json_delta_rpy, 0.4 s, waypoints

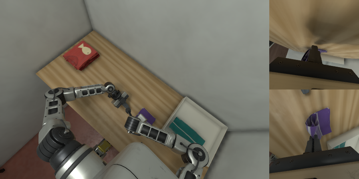R 332 23 868, 25 -19 -95, 96 -9 27, 3. L 367 155 805, -1 -76 -65, 100 0 0, 0. Base. Camera 224 61 1653, 31 16 -94, 63 -77 8

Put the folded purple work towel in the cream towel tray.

{"right": {"position": {"x": 74.0, "y": -4.5, "z": 60.8}, "rotation": {"roll": 0.9, "pitch": 13.2, "yaw": 0.0}}, "left": {"grip": 0.01}}
